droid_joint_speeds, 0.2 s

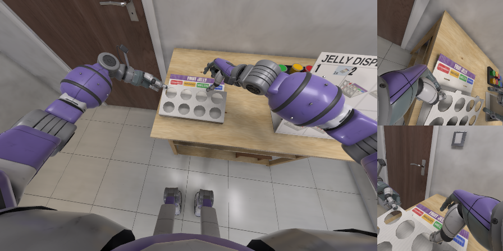R joints 69 47 -61 112 32 -41 62, 536 -49 119, 15 47 -87, 95 19 26, 41, tips 15 8 125, 15 85 126, 6 43 74, -10 40 66. L joints 62 37 -37 68 98 -71 48, 535 134 66, -34 -91 -22, -66 6 75, 0, tips 18 -43 124, 17 -53 125, 6 -45 63, -10 -43 56. Torso joints 442. Base. Head 3 65. Camera 143 4 504, 43 3 -90, 6 -100 0

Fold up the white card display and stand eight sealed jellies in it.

[-0.31, -0.11, -0.12, 0.41, -0.83, -0.23, 0.02, 0.57, 0.000, 0.000, 0.000, 0.000, 0.000, 0.000, 0.000, 0.000, 0.000, 0.000, 0.000, 0.000, 0.00, 0.00, 0.00, -0.01, 0.00, 0.00, 0.00, 1.00, 0.000, 0.000, 0.000, 0.000, 0.000, 0.000, 0.000, 0.000, 0.000, 0.000, 0.000, 0.000, 0.000, 0.000, 0.000, 0.00, 0.00, 0.00]
